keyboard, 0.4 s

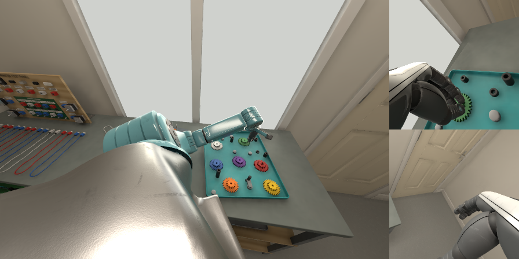R 408 71 -62, 0 100 0, 95 0 32, 96, tips 15 -12 123, 21 106 124, 4 106 125. L 291 492 474, 0 100 0, -61 0 -79, 0, tips 16 -41 123, 23 -54 125, 6 -55 124. Base. Head 71 42. Camera 577, 0 66 75, 100 0 0

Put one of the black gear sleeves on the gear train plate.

L> d39 f4 s16 q8 z9 thumb -1 14 3 index 2 -9 2 middle -1 -8 1
